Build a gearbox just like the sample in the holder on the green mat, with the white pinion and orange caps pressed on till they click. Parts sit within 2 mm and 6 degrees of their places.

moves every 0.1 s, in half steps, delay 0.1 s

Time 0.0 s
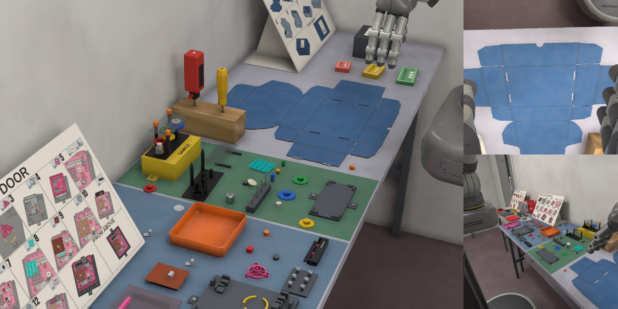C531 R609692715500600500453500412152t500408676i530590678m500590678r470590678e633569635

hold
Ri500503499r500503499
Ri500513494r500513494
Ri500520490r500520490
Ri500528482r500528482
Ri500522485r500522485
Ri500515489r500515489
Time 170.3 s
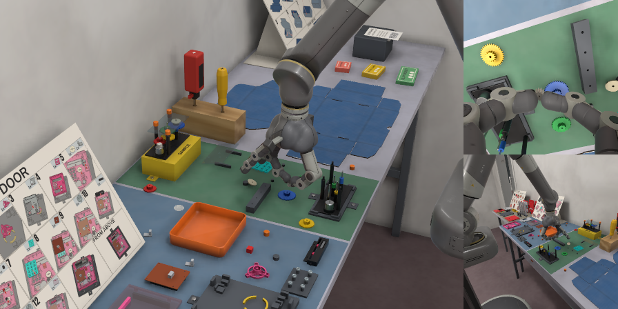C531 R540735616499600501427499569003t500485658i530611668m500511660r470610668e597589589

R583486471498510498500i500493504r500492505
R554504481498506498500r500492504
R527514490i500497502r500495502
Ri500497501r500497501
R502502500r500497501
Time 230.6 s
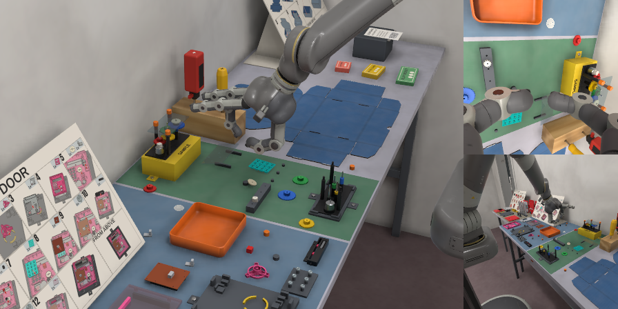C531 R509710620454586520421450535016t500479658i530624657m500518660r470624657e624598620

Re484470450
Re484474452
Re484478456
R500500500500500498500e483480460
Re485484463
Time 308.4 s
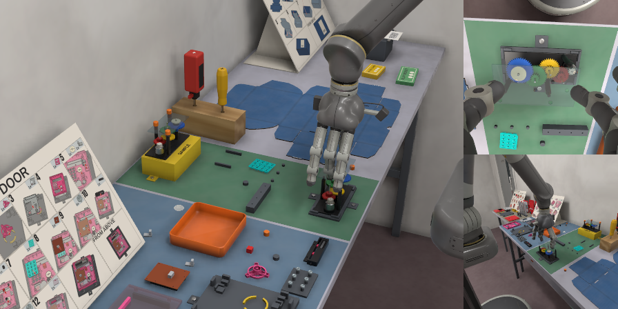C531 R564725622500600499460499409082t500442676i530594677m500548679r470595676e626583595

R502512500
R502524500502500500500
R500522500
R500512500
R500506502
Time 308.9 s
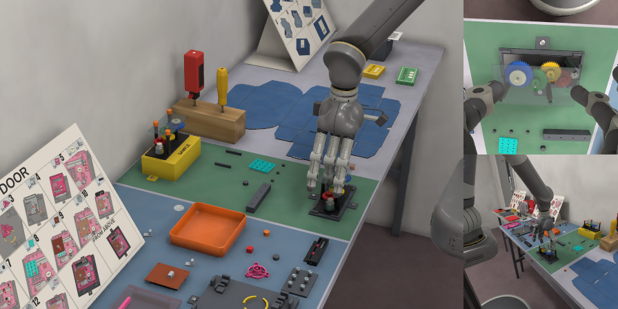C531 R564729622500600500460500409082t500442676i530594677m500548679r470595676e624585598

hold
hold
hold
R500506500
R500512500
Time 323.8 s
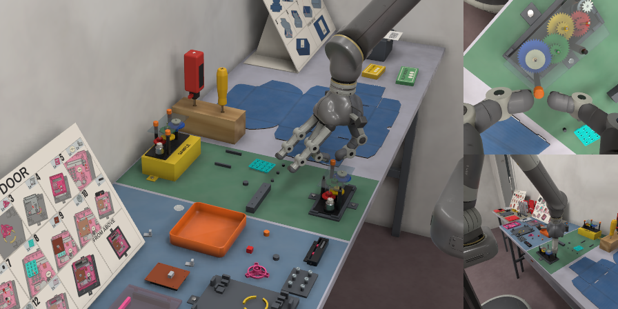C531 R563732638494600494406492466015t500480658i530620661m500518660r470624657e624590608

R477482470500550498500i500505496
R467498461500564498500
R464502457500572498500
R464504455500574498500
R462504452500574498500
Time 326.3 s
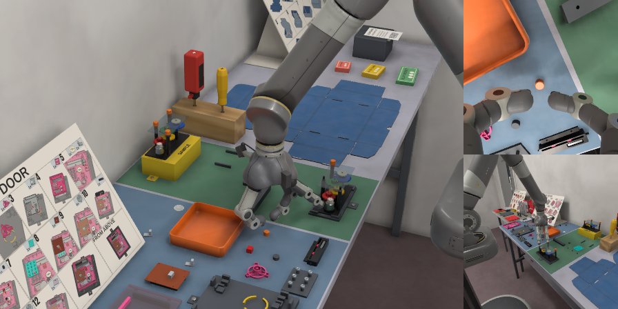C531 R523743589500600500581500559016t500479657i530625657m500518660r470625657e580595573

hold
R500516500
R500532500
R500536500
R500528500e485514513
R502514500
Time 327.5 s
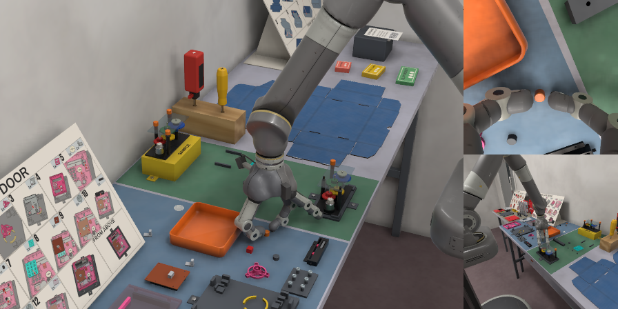C531 R523751589500600500580500559013t500481658i530625657m500517660r470625657e576599575

Rt500504500m500495500
Rt500504500m500495500
Rt500500499i500499501m500498498r500499501
Rt500501498i500495504m500495497r500495504
Ri500493506m500495496r500493506
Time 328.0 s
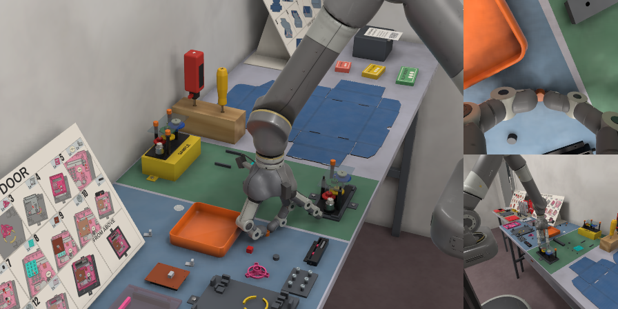C531 R523750589500600500581500559005t500484658i530625657m500513660r470625657e576599575

R500496500t500503498i500493506m500495498r500493506
R500474500i500492506r500492506
R506448503t500504498i500492506m500495498r500492506
R521422510t500505498i500492506m500494497r500492506
R538410519i500492505m500493497r500492505
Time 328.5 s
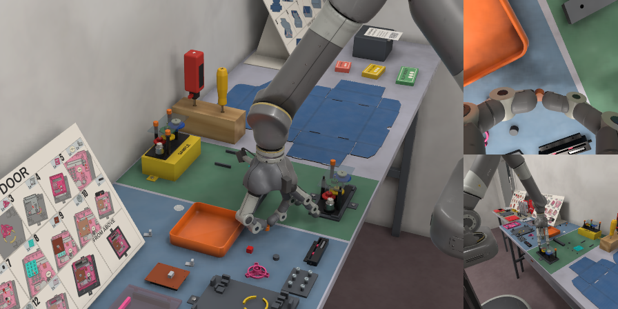C531 R523745589500600500580500559005t500484658i530614665m500512660r470614665e580596574

R567420536t500505497i500492505r500492505
R592440548i500493504r500493504
R606464554t500505497i500492504r500492504
R612482556
R608490554i500494503m500492496r500494503
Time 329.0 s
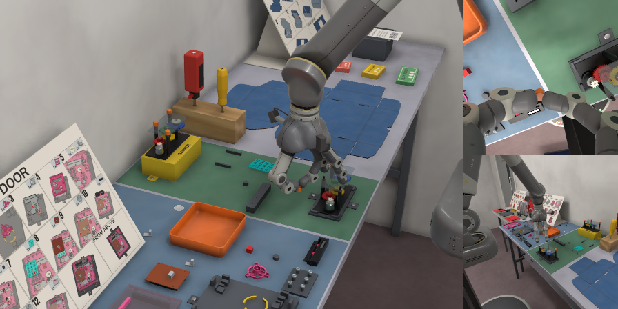C531 R546726601499600500580501559004t500484658i530602673m500512660r470602673e607581573

R594494548i500494503r500494503
R569506534
R540518520
R517516510
hold
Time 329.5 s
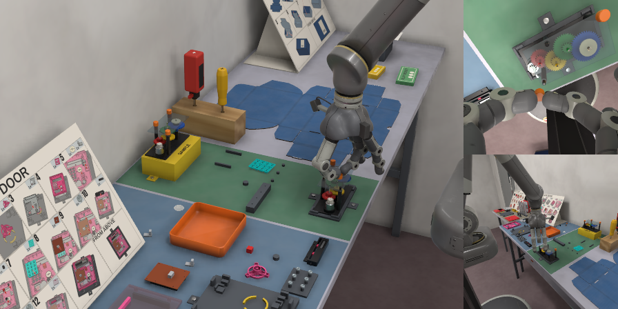C531 R565727610499600500580501559004t500484658i530595676m500512660r470595676e614580574

hold
hold
hold
R498514504498500500500
R497526506496500500500
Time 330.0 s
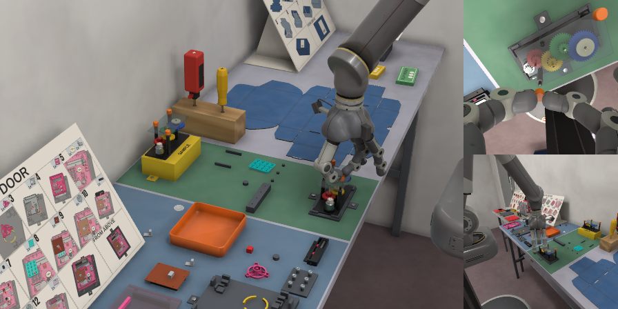C531 R565727610500600500580500559004t500484658i530595676m500512660r470595676e613580574

R498524504496500500500
R502516498
R504510496
R502508498
R500506500
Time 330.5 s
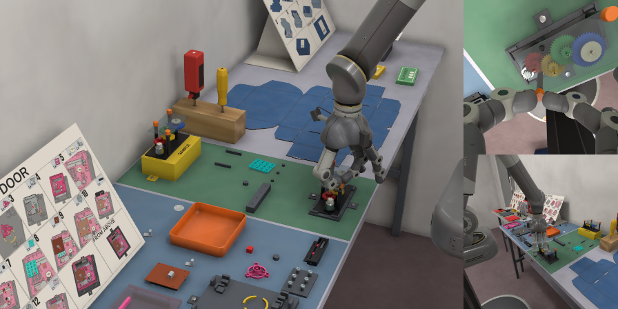C531 R565733611500600498581501559004t500484658i530595676m500512660r470595676e609582578

hold
hold
hold
R498502500502500496500
R498506500505500494500
R498510500505500494500
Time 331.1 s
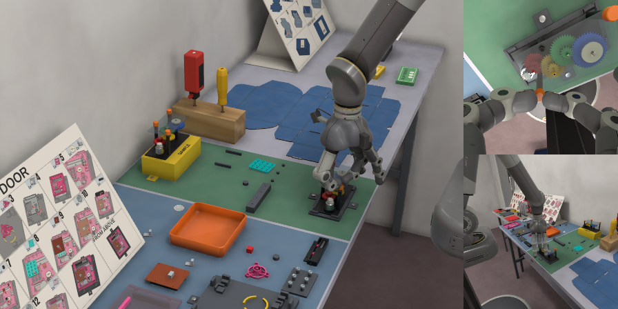C531 R565734611501600498580500559004t500484658i530595676m500512660r470595676e607582578

R500512500505500494500
R500514500505500492500
R498516500505500492500
hold
hold
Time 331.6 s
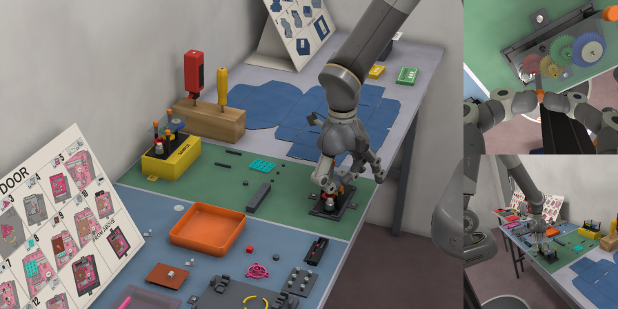C531 R565735610507600503580492559005t500484656i530595676m500513659r470595676e604583576

hold
R500508502
R500502502
R500496500
R500494500
R500494500
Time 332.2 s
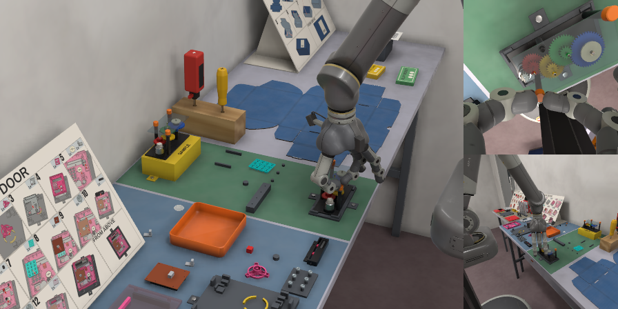C531 R565734610507600503580492559005t500484658i530595676m500512660r470595676e605583576

hold
hold
hold
R500502500
R500506500
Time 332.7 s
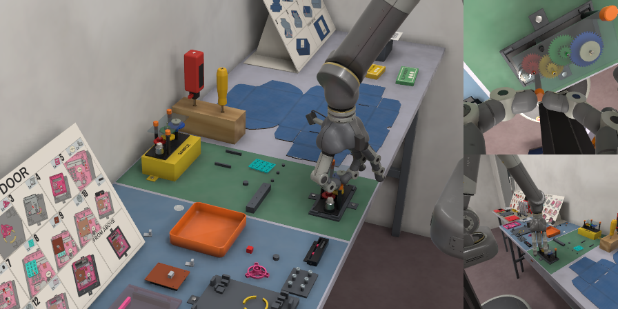C531 R565733611508600503580492559004t500484658i530595676m500512660r470595676e605583576

hold
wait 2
Rt500504498m500493496
Rt500502499m500497498
Rt500499500m500501500
Rt500498500m500502500
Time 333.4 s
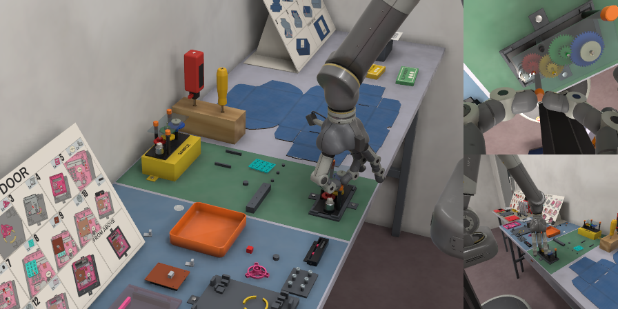C531 R565734611507600503580492559005t500484658i530595676m500512660r470595676e604583576

Rt500496500m500503500
Rt500496500m500504500
Rt500498500i500505497m500504500r500505497
Ri500517491r500516491
Ri500520488r500520489
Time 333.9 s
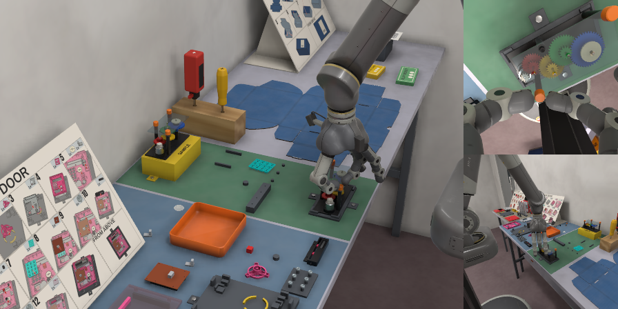C531 R565734611508600503580492559012t500480658i530597675m500516660r470597675e604583576

Ri500516490r500520488
Ri500514490r500515489
Ri500511492
hold
R500498500t500499501i500503497m500501500r500505496
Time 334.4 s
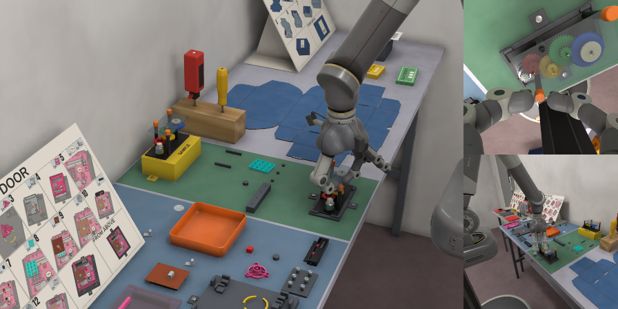C531 R565734611508600503580492559013t500480658i530622660m500517660r470620661e604583576

R492482499498494500500i500502498
R480464500498488500500t500499500
R450468500498468500500
R414486496496444500500
R392500498494430499500
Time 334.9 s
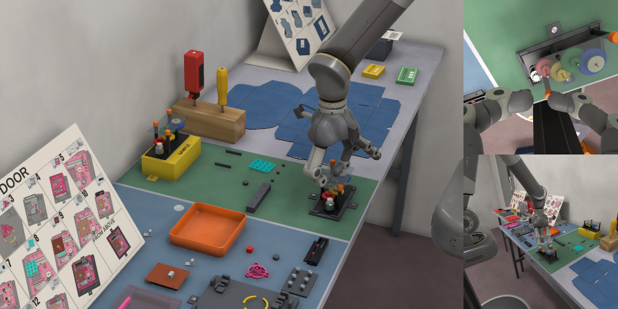C531 R557728610507600503568493573015t500480658i530624657m500518660r470624657e606582575

R384504498494426499500e441532533
R384504498494426499500e441536535
R382504498494424497500e439542533
R382504498496424498500e437546531
R382504498496424498500
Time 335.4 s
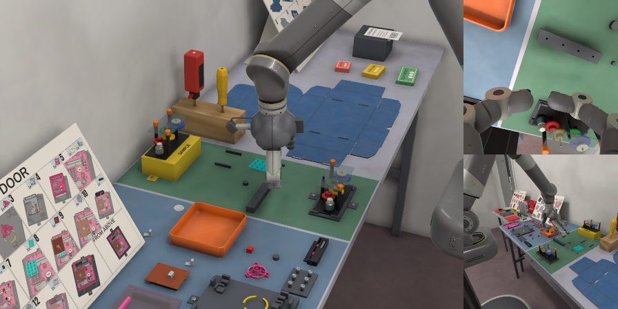C531 R525729609508600503502497600015t500479658i530624657m500518660r470624657e589591583

R382504498496426498500
R382506498496426498500
R382504498498424496500
R382504496500424496500
R382504496500424498500
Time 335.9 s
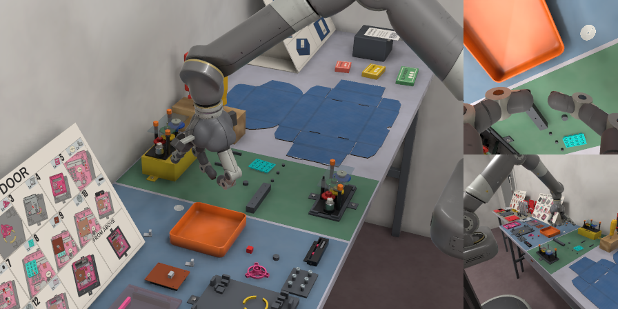C531 R489730609510599506430502571015t500479658i530624657m500518660r470625657e567613589

R384504496500426498500
R396506497502432496500
R408508498502440498500
R428508498502454500500
R446506499502466500500
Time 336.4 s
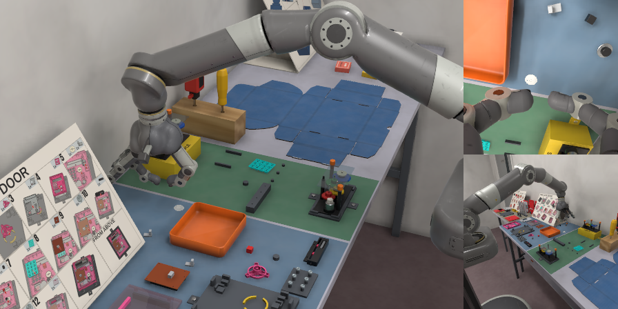C531 R463732608508599511403505522015t500479658i530624657m500518660r470625657e553632588

R470504499502480500500
R488502499
hold
hold
R502524500
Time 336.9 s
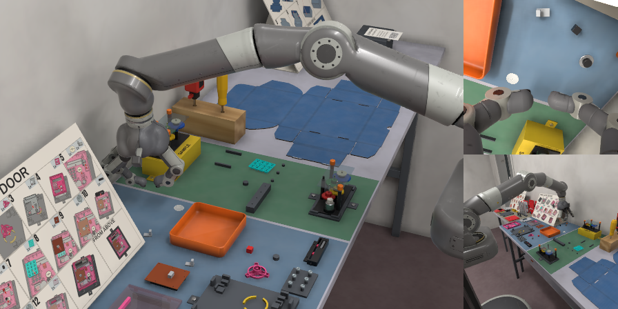C531 R458732608507599513401506510015t500479658i530624657m500518660r470625657e548641585

R504548500
R504560500
R502558500
R502542500
R502526500
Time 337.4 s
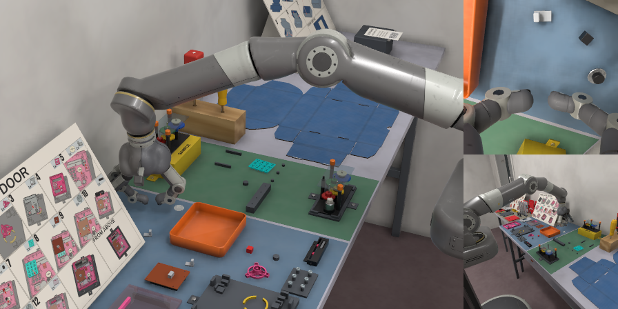C531 R459745608507599513401506510015t500479658i530624657m500518660r470625657e547646586

R504512504
R505508508
R509504515
R512502519
R514502523
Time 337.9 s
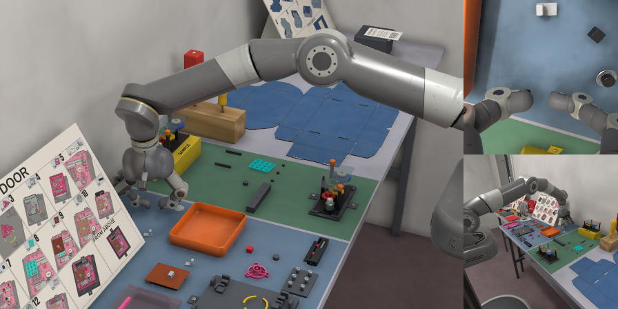C531 R460748610506599513401505510015t500479658i530626656m500518660r470625657e547646587

R514502523i500498502
R514500523
R514500523
R514500523i500497503
R518502522
